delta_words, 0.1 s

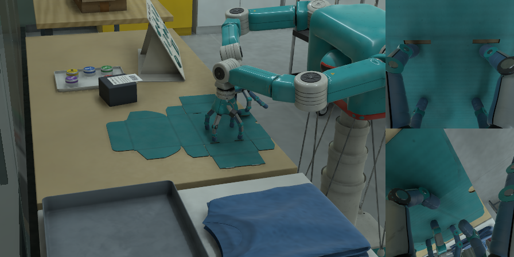R 197 800 1715, 22 84 -49, 37 -53 -76, 39, tips 0 -26 110, 94 0 110, 0 27 111, -94 0 110. L 121 814 1601, 0 100 0, -52 0 -85, 105, tips 0 59 123, 60 0 123, 0 -60 123, -60 0 123. Base. Camera 1629, 1 45 89, 100 -2 0

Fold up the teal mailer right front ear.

R down 2 tipright 1 open 2t500498501i503500497m500499500r497500497 L right 1 down 17 near 1 tipnear 1 close 14t500500500i483500502m500504501r511500502 B500500500
